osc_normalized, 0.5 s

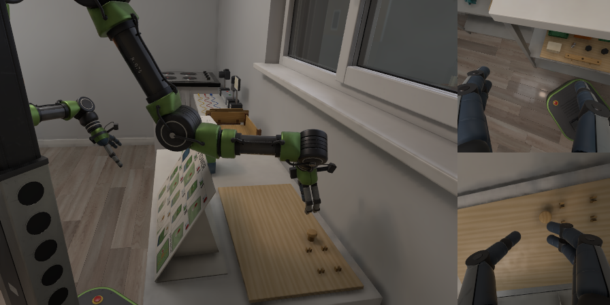R 362 -704 1009, 14 -17 -98, -82 -58 -2, 40, tips 0 -29 145, 12 28 147, -12 28 147. L 360 130 947, 51 -19 -84, -60 -77 -19, 126, tips 0 75 145, 12 -74 147, -12 -74 147. Base. Camera -433 -860 1513, 80 44 -41, 50 -86 5

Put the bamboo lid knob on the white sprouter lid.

[-0.062, -0.045, -0.053, -0.005, 0.004, -0.007, 0.37, 0.000, 0.000, 0.000, 0.000, 0.000, 0.000, 0.000, 0.000, 0.000, 0.000, 0.000, 0.000, 0.000, 0.000, 0.000, -1.00, 0.000, 0.000, 0.000, 0.000, 0.000, 0.000, 0.000, 0.000, 0.000, 0.000, 0.000, 0.000]
